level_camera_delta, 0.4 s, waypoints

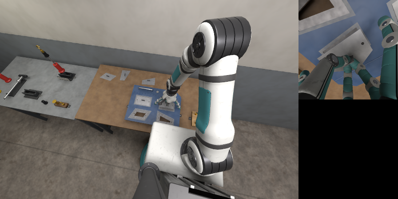R 141 830 384, -1 100 0, 19 1 98, 0, tips 0 -6 146, 88 -29 145, 6 7 147, -6 6 148, -96 -31 142. Base. Camera 922, 0 90 44, 100 0 0

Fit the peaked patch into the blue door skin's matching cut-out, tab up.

R504517501500500499500t500511493i500500500m490489491r510489491l500500500
